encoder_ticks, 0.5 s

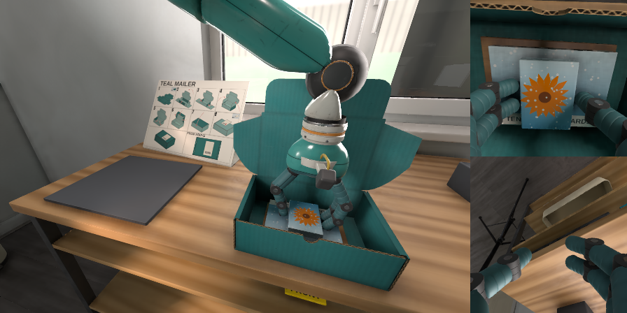R joints 67 65 -53 124 71 -91 -19, 425 -207 933, 23 -1 -97, 1 100 -1, 35, tips 0 -27 145, 12 25 146, -12 25 147. L joints 97 52 -105 101 92 -59 5, 447 162 828, -1 1 -100, -48 88 1, 58, tips 0 37 145, 12 -39 147, -12 -39 146. Torso joints 477. Base. Head 46 24. Camera 172 66 1064, 64 65 -41, 72 -70 0
2809,2791,1444,3464,2858,1010,1832,35,0,-27,145,12,25,146,-12,25,147,3155,2644,852,3198,3097,1375,2107,58,0,37,145,12,-39,147,-12,-39,146,477,0,0,2048,2568,2326

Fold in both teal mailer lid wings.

2809,2792,1444,3464,2858,1010,1833,35,0,-27,146,12,26,147,-12,26,147,3165,2652,857,3207,3106,1365,2107,67,0,43,145,12,-42,147,-12,-42,146,477,0,0,2048,2568,2326
